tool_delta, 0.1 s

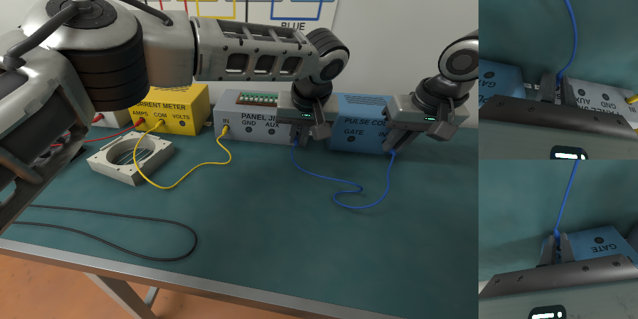R 348 268 379, 5 96 27, -98 0 17, 11. L 138 269 414, 7 93 36, -98 0 18, 11. Base. Head 6 39. Camera 318, 0 63 78, 100 0 0

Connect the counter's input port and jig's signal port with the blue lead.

R495500501500500500489 L495500502500500500489
